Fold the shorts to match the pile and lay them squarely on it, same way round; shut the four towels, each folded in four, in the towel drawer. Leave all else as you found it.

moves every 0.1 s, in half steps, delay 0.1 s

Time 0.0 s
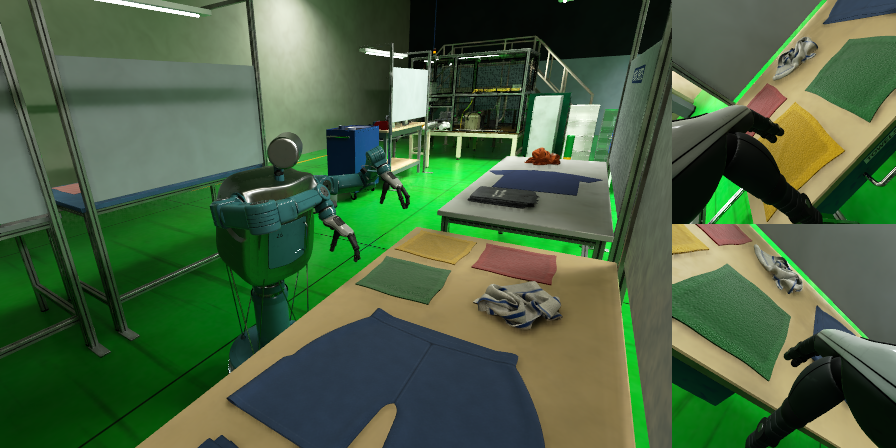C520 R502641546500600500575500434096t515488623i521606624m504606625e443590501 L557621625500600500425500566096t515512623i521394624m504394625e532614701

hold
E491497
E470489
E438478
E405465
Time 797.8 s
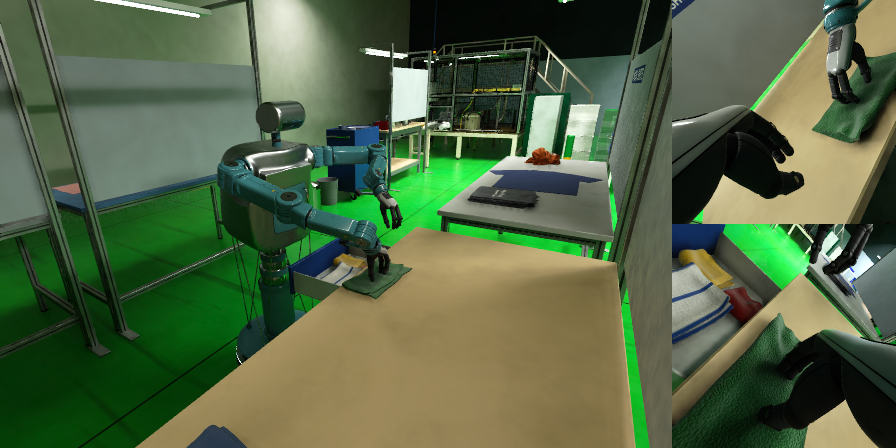C520 R531661541500600501561499579050t515515625i521579625m504579625e457597547 L551635596511598483448521583024t515473625i521434625m504434626e546579696

hold
Rt500500499i499500500
hold
Rm500501500
hold
Rt500501500m501500500
R499506498t500505500i501495500m501496500
hold
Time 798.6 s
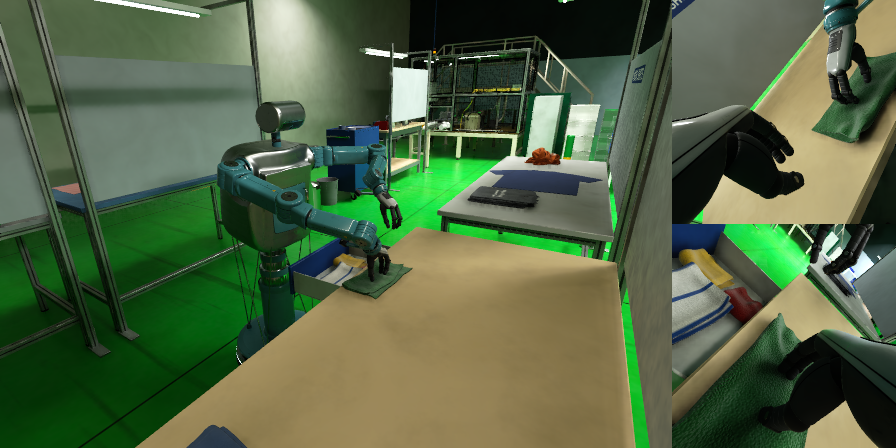C520 R531661541501600501561499579050t515514624i520579625m504579625e457597547 L551635596511598483448520583024t515473625i521434625m504434626e546579696

R500508500i500495500m500496500
Rt500504500i500495500m500496500
Ri500495500m500496500
Rt500504500i500495500m500496500
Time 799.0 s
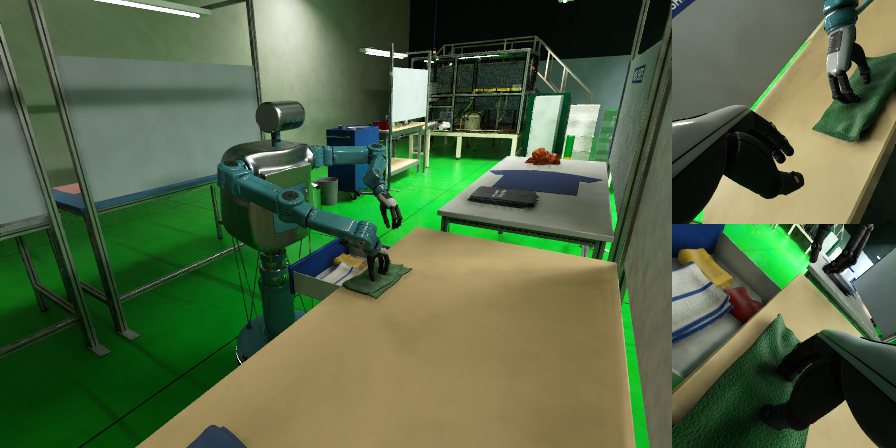C520 R532661541501600501561499579043t515517624i521574625m504575625e458597548 L551635596511598483448521583024t515473625i521434625m504434626e546579696

Rt500505500i500495500m500496500
Ri500495500m500496501
Rt500505500i500495500m500496501
Rt500505500i500494500m500496500
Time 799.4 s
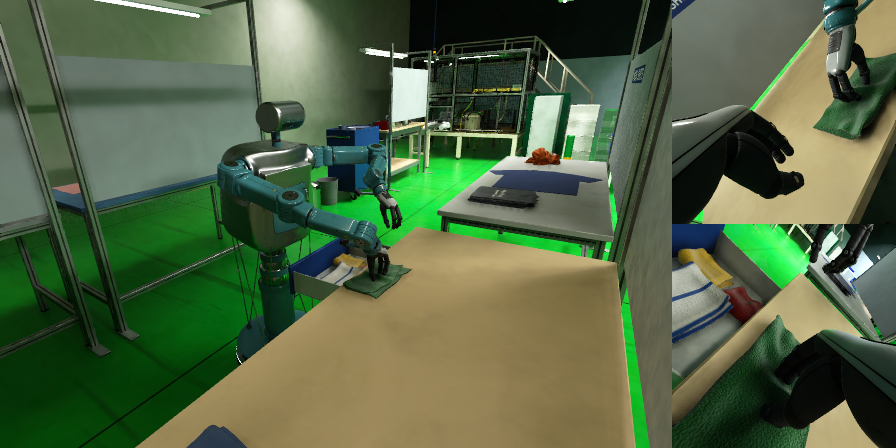C520 R532661541501600501561499579036t515519624i521569626m504570625e458597549 L551635596511598483448521583024t515473625i521434625m504434626e546579696

Rt500505500i500494500m500495500
Rt500506500i500494500m500495500
Rt500506500i500494500m500495500
R497508499t500506500i500493500m500495500
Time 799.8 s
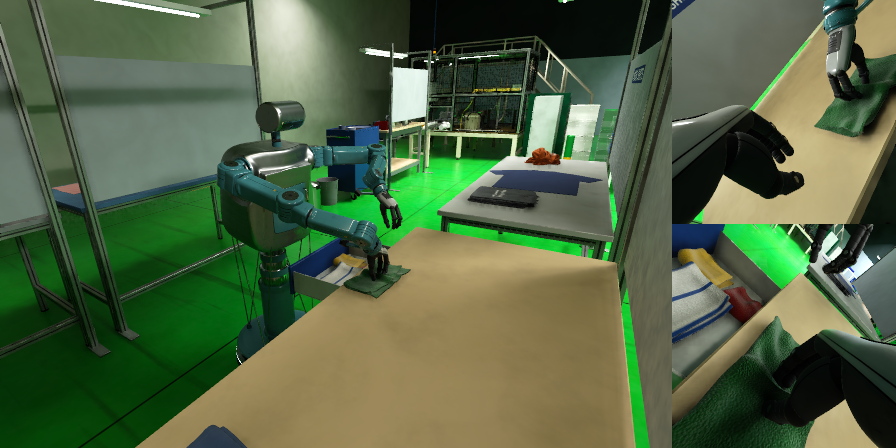C520 R532661541501600501561499579027t515522625i521563626m504564625e458597548 L551635596511598483448521583024t515473625i521434625m504434626e546579696

Rt500506499i500493499m500496500
Rt500507499i500493499m500496500
Ri500493499m500495500
Rt500502500
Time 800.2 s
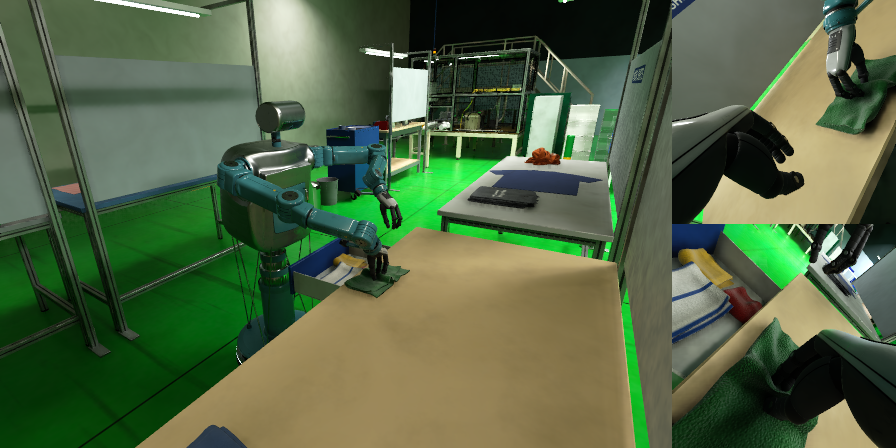C520 R532661541501600501561499579017t515526625i521557626m504559625e458597548 L551635596511598483448521583024t515473625i521434625m504434626e546579696

Rm500495500
Ri499499500m500495500
Rm500494500
Rm500494499
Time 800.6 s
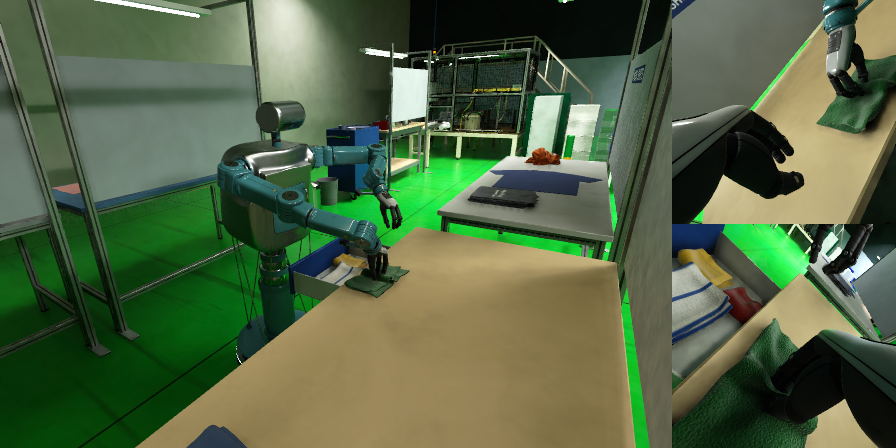C520 R532661542501600501561499579015t515525625i521554626m504555626e458597548 L551635596511598483448521583024t515473625i521434625m504434626e546579696

Rt501514497i500492497m500496498
Rt503529491i499482492m500492495
R496508497498500501500t505540483i498475487m501488493
Rt505538482i498474486m501488493
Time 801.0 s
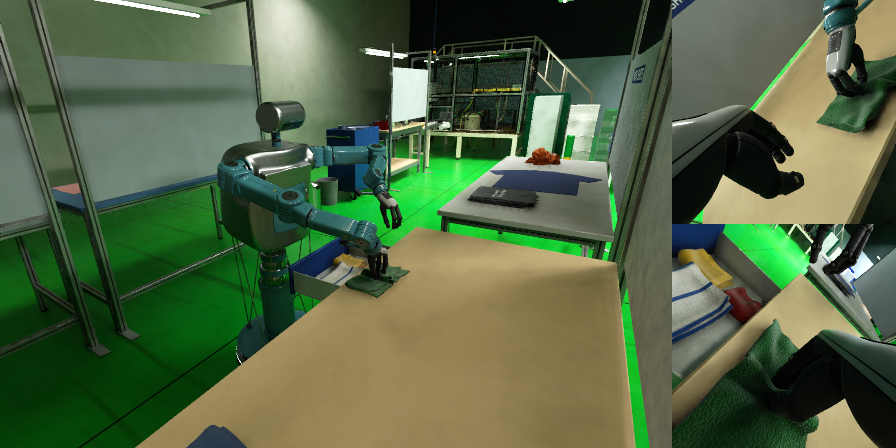C520 R532661542501600501561499579007t514531624i520552625m504552625e458597548 L551635596511598483448521583024t515473625i521434625m504434626e546579696

R497508499500500500500m500488493
Rt505537482i498474486m499487493
Ri497473486
Rt506538482i497472486m502486493
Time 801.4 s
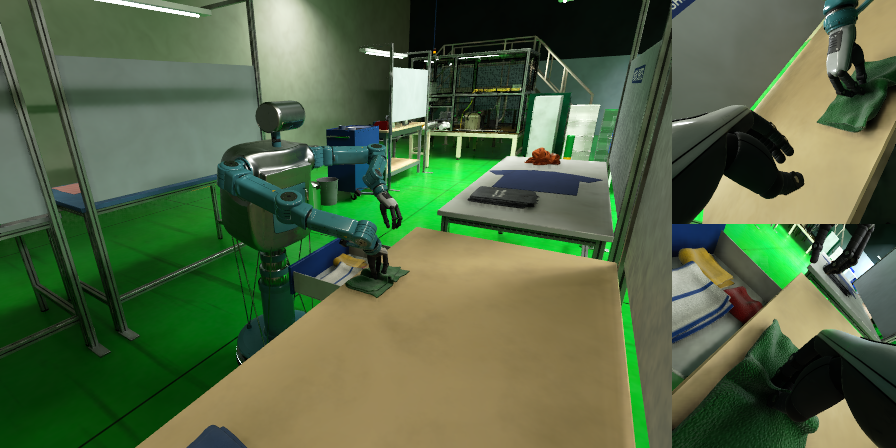C520 R532661541501600500561499579005t514532624i521552626m503552625e457597547 L551635596511598483448521583024t515473625i521434625m504434626e546579696

Rm502486493
Rt505539482m500485493
Rt505540481i496473485
Rt506541481m501485492
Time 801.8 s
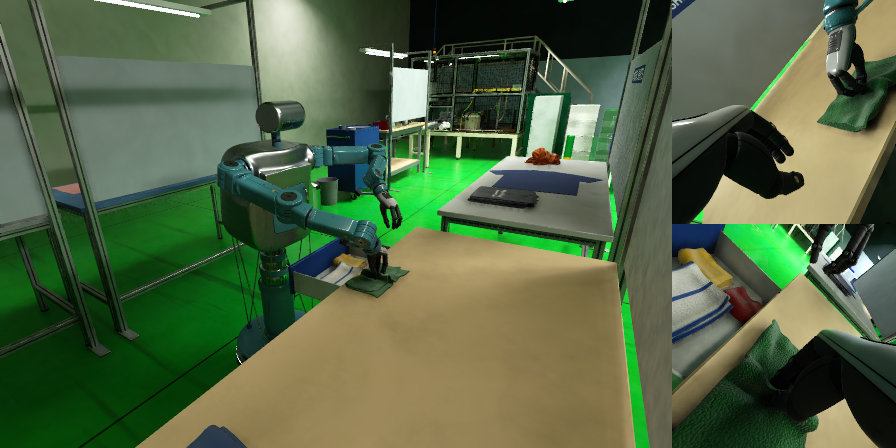C520 R532661542501600501561499579005t514531624i521550626m503551625e457597547 L551635596511598483448521583024t515473625i521434625m504434626e546579696

R498508496i496472485
hold
hold
Rt506542480m501485492
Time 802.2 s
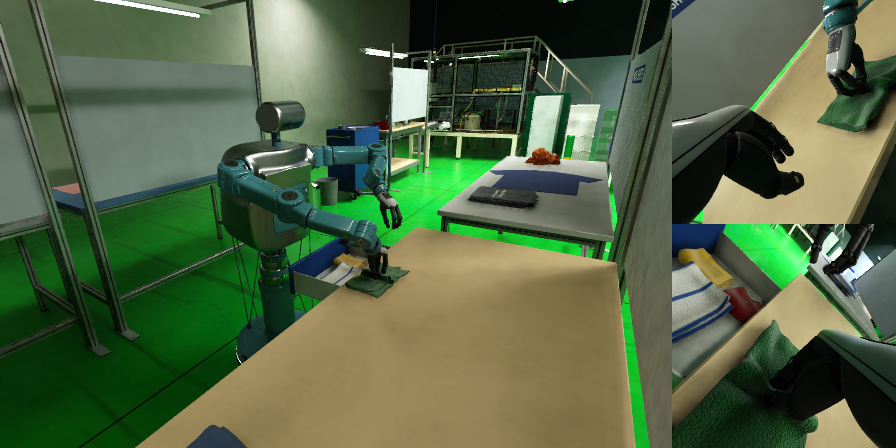C520 R532661542501600501561499580005t514530624i522549625m504551626e457597548 L551635596511598483448521583024t515473625i521434625m504434626e546579696

hold
R497508499
hold
hold
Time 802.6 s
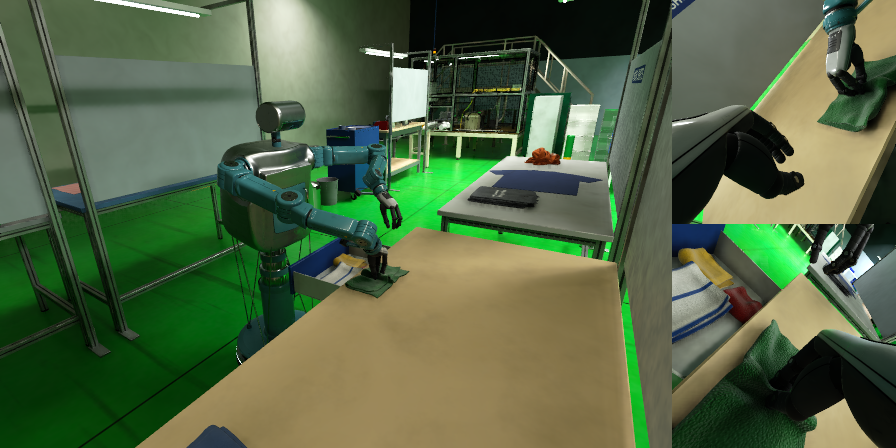C520 R532661541501600500561499579005t515530625i522549625m506551626e457597548 L551635596511598483448521583024t515473625i521434625m504434626e546579696

hold
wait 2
R496494497
R496480497
R497466499
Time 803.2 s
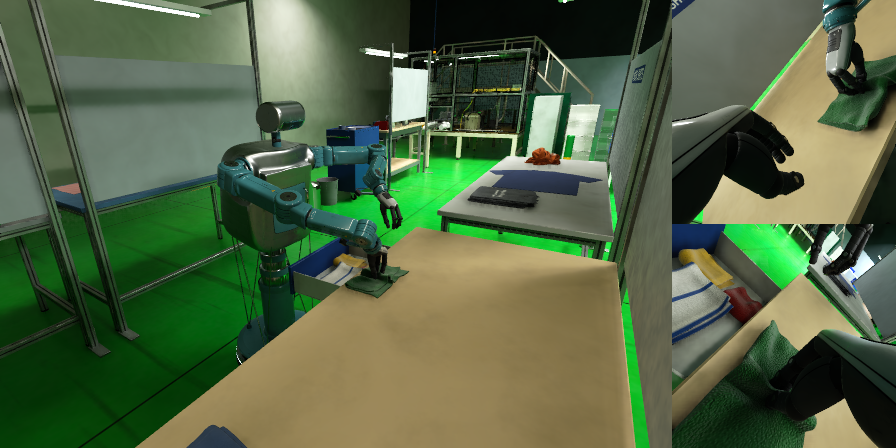C520 R532660541501600500561500579005t515530625i522549625m506551626e456597546 L552635596511598483448520583024t515473625i521434625m504434626e546579696

R498454501
R498446501501498502500
R500442500
R498440501499500503500
